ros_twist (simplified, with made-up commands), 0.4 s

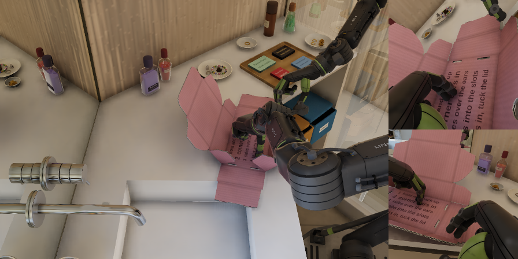R 346 -196 899, 15 54 -83, 99 -6 14, 33, tips 15 23 124, 24 71 125, 6 71 126, -10 40 66, -22 39 60. L 450 -35 867, 1 0 -100, -58 82 -1, 70, tips 14 -3 124, 23 -89 126, 6 -87 125, -10 -40 63, -21 -39 57. Base. Camera 456 831 1715, 13 -72 -68, -98 -18 0

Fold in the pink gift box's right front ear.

right_twist: {linear: {x: 0.060, y: 0.009, z: -0.043}, angular: {x: 0.03, y: -0.02, z: 0.00}}
right_gripper: {position: 0.030}
right_thumb: {thumb_x: 0.000, thumb_y: 0.008, thumb_z: 0.000}
right_index: {index_x: 0.000, index_y: -0.004, index_z: -0.001}
right_middle: {middle_x: 0.000, middle_y: -0.006, middle_z: 0.000}
right_ring: {ring_x: 0.000, ring_y: 0.000, ring_z: 0.000}
right_little: {little_x: 0.002, little_y: 0.000, little_z: -0.003}
left_twist: {linear: {x: 0.000, y: 0.000, z: -0.010}, angular: {x: 0.00, y: 0.00, z: 0.00}}
left_gripper: {position: 0.055}
left_thumb: {thumb_x: -0.001, thumb_y: 0.013, thumb_z: 0.001}
left_index: {index_x: 0.001, index_y: -0.004, index_z: 0.000}
left_middle: {middle_x: 0.000, middle_y: -0.005, middle_z: 0.002}
left_ring: {ring_x: -0.002, ring_y: -0.002, ring_z: -0.002}
left_little: {little_x: -0.001, little_y: -0.003, little_z: -0.003}
cmd_vel: {linear: {x: 0.000, y: 0.000}, angular: {z: 0.000}}
